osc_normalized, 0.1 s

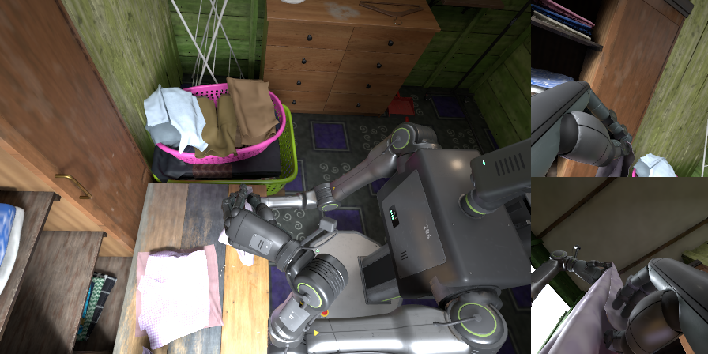R 618 -66 710, 31 86 40, -14 -38 92, 29, tips 18 32 148, 25 80 149, 5 76 150, -15 77 145, -33 81 130. L 619 -7 1043, 16 -87 -47, -95 -1 -30, 0, tips 16 -49 149, 26 -60 149, 4 -61 149, -15 -58 145, -33 -60 130. Camera 624 276 1616, -8 -49 -87, -100 2 8

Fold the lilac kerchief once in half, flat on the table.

[-0.002, 0.006, -0.006, 0.000, 0.000, 0.000, 0.66, 0.000, 0.009, 0.000, 0.000, -0.007, 0.000, 0.000, -0.012, 0.000, 0.000, -0.012, 0.000, -0.001, -0.010, 0.000, 0.000, 0.000, 0.000, 0.000, 0.000, 0.000, 1.00, 0.000, 0.000, 0.000, 0.000, 0.000, 0.000, 0.000, 0.000, 0.000, 0.000, 0.000, 0.000, 0.000, 0.000, 0.000]
